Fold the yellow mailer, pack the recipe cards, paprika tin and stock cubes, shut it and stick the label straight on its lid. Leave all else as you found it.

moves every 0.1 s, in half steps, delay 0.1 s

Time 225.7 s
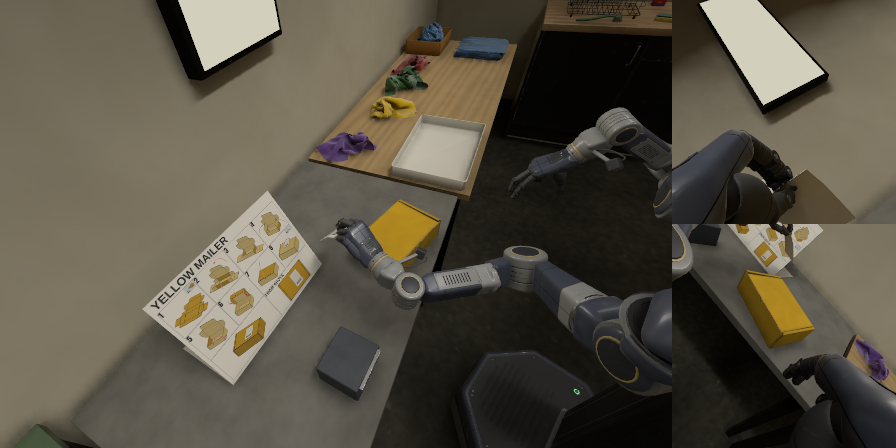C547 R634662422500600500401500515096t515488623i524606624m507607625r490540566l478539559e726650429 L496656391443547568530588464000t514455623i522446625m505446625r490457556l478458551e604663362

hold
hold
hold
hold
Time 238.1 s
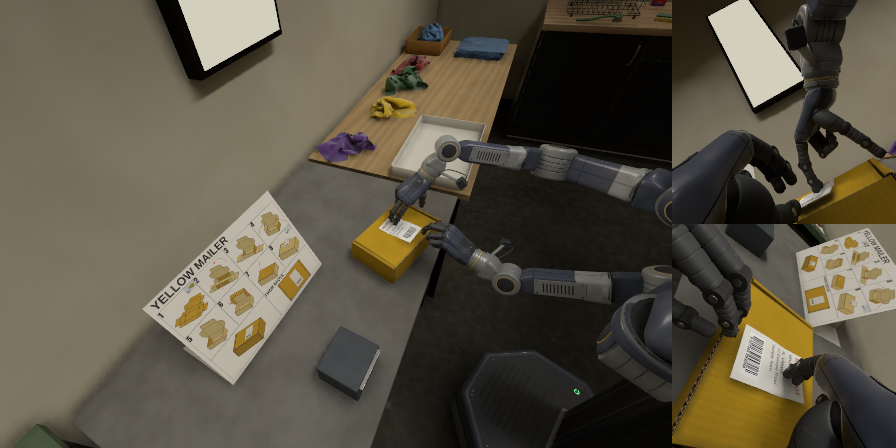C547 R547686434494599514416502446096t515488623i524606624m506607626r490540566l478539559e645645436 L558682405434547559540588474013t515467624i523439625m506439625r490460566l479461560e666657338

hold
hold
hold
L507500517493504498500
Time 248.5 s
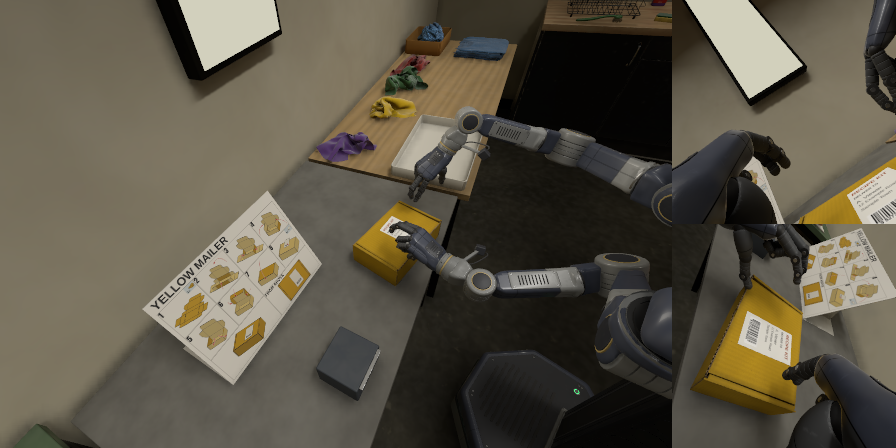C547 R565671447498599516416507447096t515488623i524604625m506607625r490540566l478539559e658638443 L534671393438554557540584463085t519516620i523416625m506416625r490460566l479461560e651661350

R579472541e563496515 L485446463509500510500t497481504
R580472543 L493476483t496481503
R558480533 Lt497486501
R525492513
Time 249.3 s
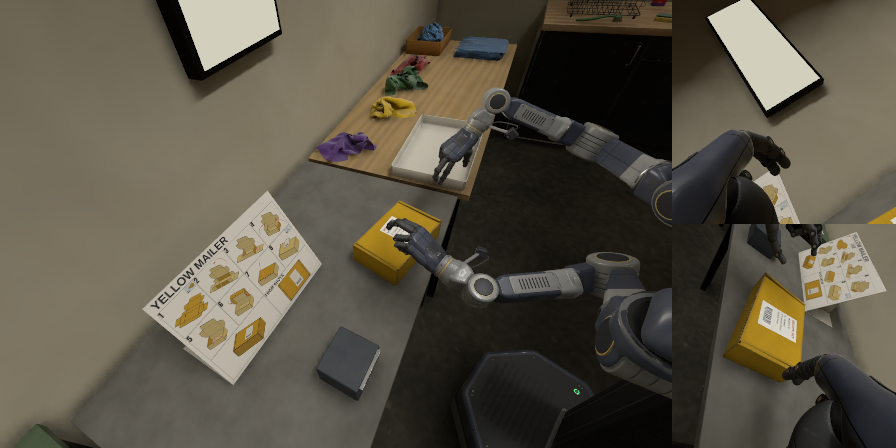C547 R584665457498599516416507446096t515488623i524604625m506607625r490540566l478539559e674638447 L531662388435547560535588468061t515491624i523416625m506416625r490460566l479461560e647662351

hold
R499500498 L501500498
L503500497
hold
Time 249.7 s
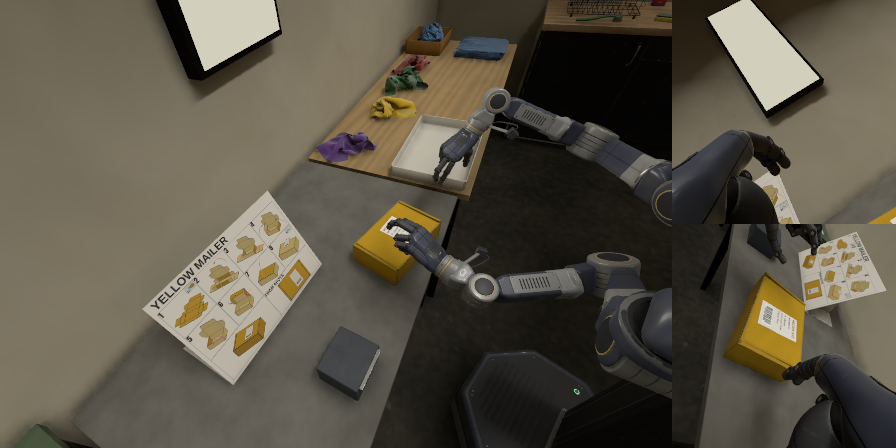C547 R584665457498599516416507447096t515488623i524604625m506607625r490540566l478539559e674638447 L532662388435547560535588468061t515491624i523416625m506416625r490460566l479461560e647662351

L501498496
R499500498
hold
hold
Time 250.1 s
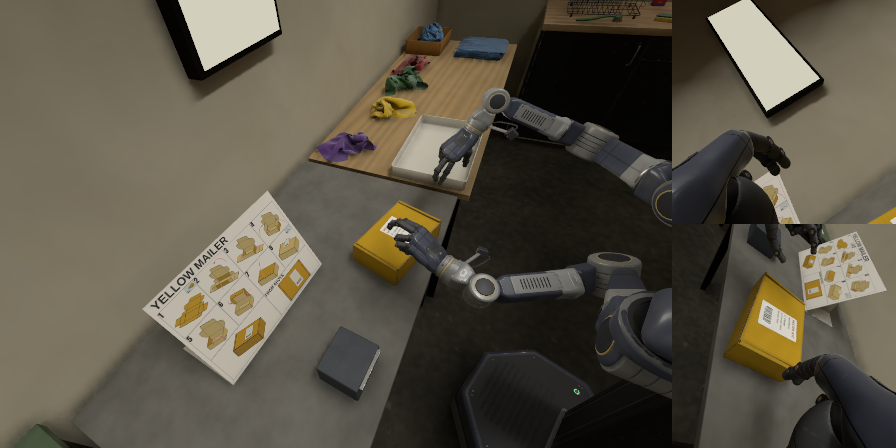C547 R584665457498599516416507447096t515488623i524604625m506607625r490540566l478539559e674638447 L532662387435547560535588468061t515491624i523416625m506416625r490460566l479461560e648662351

hold
hold
hold
hold
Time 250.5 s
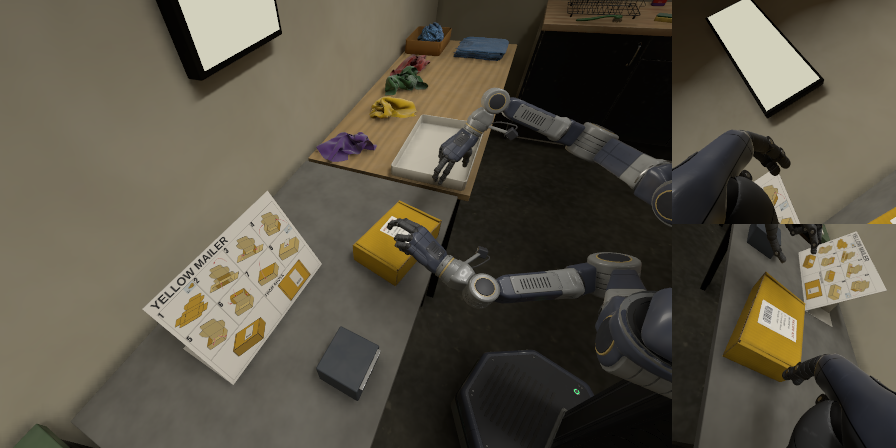C547 R584665457498599516416507446096t515488623i524604625m506607625r490540566l478539559e674638447 L532662387435547560535588468061t515491624i523416625m506416625r490460566l479461560e648662351

hold
hold
hold
hold
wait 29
done
